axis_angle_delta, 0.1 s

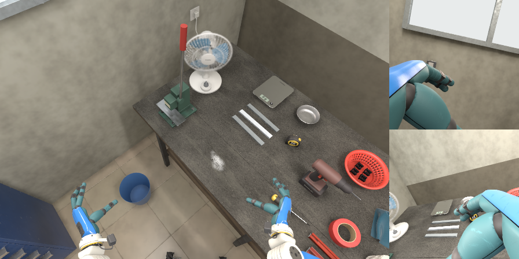R 468 -198 1369, 68 52 -51, 61 -79 0, 96, tips 15 -12 123, 21 106 124, 4 106 125. L 412 350 1365, 89 -13 -44, -30 -89 -34, 96, tips 15 12 123, 21 -106 124, 4 -106 125. Base. Camera 237 16 2161, 49 4 -87, 8 -100 0

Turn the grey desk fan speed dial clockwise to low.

right position: 0.1 0.0 0.0
left position: 0.1 0.0 0.0; rotation: -0.88 0.46 0.11 0.1
base: 4.8 0.3 4.6
